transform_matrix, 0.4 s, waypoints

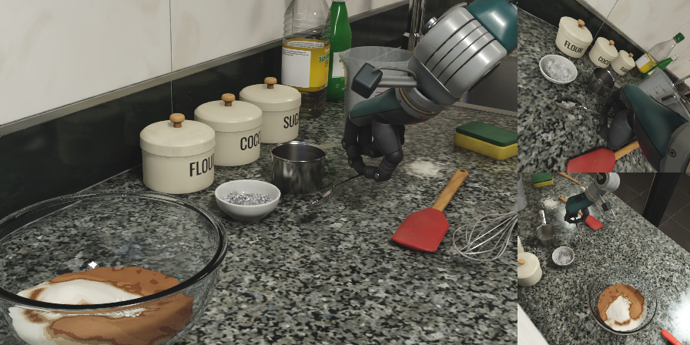R 427 -489 54, 2 -8 -100, 24 -97 8, 0, tips 18 38 105, 19 53 109, 6 44 66, -10 42 59, -21 41 53. Camera 747 263 391, -21 -90 -38, -98 22 2
matrix: 0.971 0.240 0.015 0.427 0.241 -0.967 -0.083 -0.489 -0.005 0.084 -0.996 0.054; gripper: 0.000; thumb: 0.018 0.038 0.105; index: 0.019 0.053 0.109; middle: 0.006 0.044 0.066; ring: -0.010 0.042 0.059; little: -0.021 0.041 0.053

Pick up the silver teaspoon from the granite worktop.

matrix: 0.971 0.240 0.015 0.427 0.241 -0.967 -0.083 -0.490 -0.006 0.085 -0.996 0.045; thumb: 0.018 0.040 0.105; index: 0.019 0.048 0.106
